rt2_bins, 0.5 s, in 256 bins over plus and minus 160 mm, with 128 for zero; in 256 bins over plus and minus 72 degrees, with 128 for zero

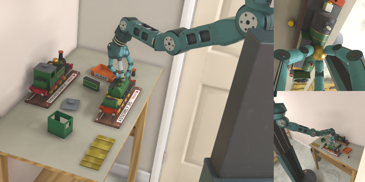R 533 311 132, -14 -23 -96, -53 -80 27, 25, tips 0 -21 152, 18 10 153, -18 10 152. Base. Camera -989 557 1013, 83 -18 -52, -13 -98 12

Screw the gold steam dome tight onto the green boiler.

0 127 128 128 127 128 230 190 128 124 128 133 130 128 124 130 128 128 128 128
